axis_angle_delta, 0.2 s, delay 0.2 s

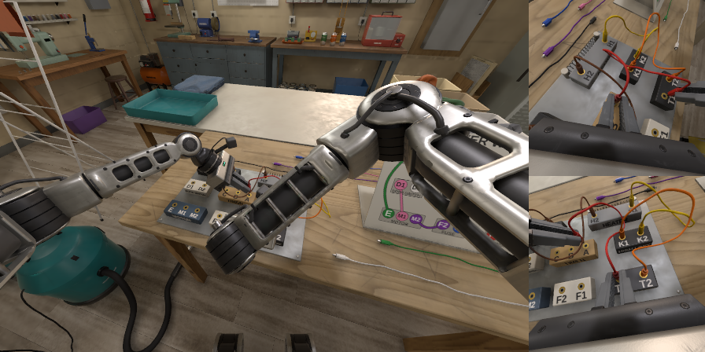R 368 12 878, 64 -17 -75, -26 -97 0, 10. L 491 59 877, -1 -67 -74, -100 0 1, 11. Base. Head 0 45. Camera 121 0 1294, 71 0 -71, 0 -100 0

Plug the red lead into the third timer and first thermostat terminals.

right position: 0.0 0.0 -0.4; gripper: 0.0
left position: 0.1 0.0 -0.3; gripper: 0.0
